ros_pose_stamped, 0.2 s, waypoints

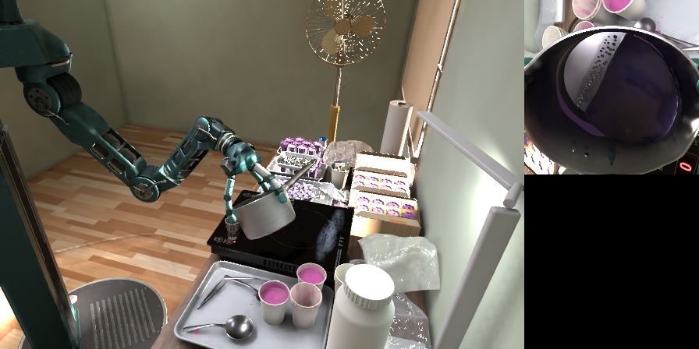R 483 -425 191, 19 -58 -79, -26 75 -61, 139, tips 0 -80 153, 68 39 153, -64 37 153. Camera 145 -1061 687, 41 77 -50, 89 -46 1
pose: {position: {x: 0.4829, y: -0.4252, z: 0.1914}, orientation: {x: -0.154, y: 0.935, z: -0.317, w: 0.048}}
gripper: {position: 0.1386}
thumb: {thumb_x: 0.0000, thumb_y: -0.0802, thumb_z: 0.1525}
index: {index_x: 0.0681, index_y: 0.0393, index_z: 0.1527}
middle: {middle_x: -0.0641, middle_y: 0.0370, middle_z: 0.1535}

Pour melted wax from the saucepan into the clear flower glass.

pose: {position: {x: 0.4664, y: -0.4252, z: 0.1893}, orientation: {x: -0.148, y: 0.925, z: -0.347, w: 0.049}}
gripper: {position: 0.1236}
thumb: {thumb_x: -0.0010, thumb_y: -0.0522, thumb_z: 0.1565}
index: {index_x: 0.0351, index_y: 0.0208, index_z: 0.1578}
middle: {middle_x: -0.0301, middle_y: 0.0150, middle_z: 0.1555}
